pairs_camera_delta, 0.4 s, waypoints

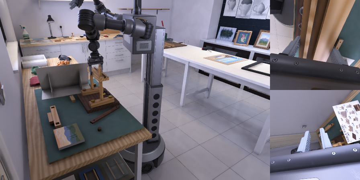R -534 -700 1481, -42 78 -46, -17 43 89, 28. L -304 -137 1400, -1 91 42, -86 21 -46, 76. Base. Camera 736, 1 -90 -43

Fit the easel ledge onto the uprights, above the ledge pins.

R: position x=+0 y=+0 z=+0 | L: position x=-1 y=+57 z=+28 rotation rx=-0.2 ry=-0.1 rz=+0.0 grip=-10 | base forward=+0 left=+0 turn_left=+0.0
